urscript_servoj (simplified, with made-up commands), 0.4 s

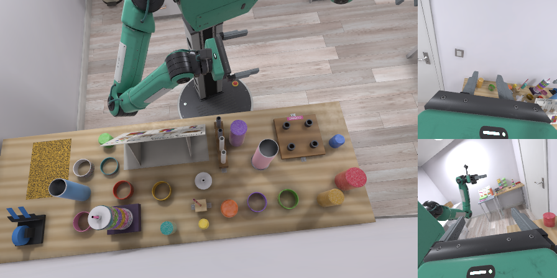R joints 30 37 -20 140 -88 52 -1, 404 -45 1352, 13 99 -7, 96 -14 -24, 110. L joints 13 49 38 133 -97 77 7, 478 404 1417, 87 -44 -24, -43 -90 10, 43. Torso joints 820. Base. Camera 811 -320 1975, -31 9 -95, 40 92 -4
right: servoj([0.5220, 0.6391, -0.3516, 2.4395, -1.5293, 0.9108, -0.0198])
right: rq_move(0)
left: servoj([0.2204, 0.8605, 0.6668, 2.3255, -1.7006, 1.3474, 0.1256])
left: rq_move(155)
set_torso([0.820])
set_base([0.000, 0.000, 0.0000])

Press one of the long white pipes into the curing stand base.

right: servoj([0.5210, 0.6391, -0.3514, 2.4391, -1.5288, 0.9106, -0.0210])
left: servoj([0.2198, 0.8627, 0.4208, 2.4446, -1.8275, 1.3265, 0.2287])
set_base([0.000, 0.000, 0.0003])
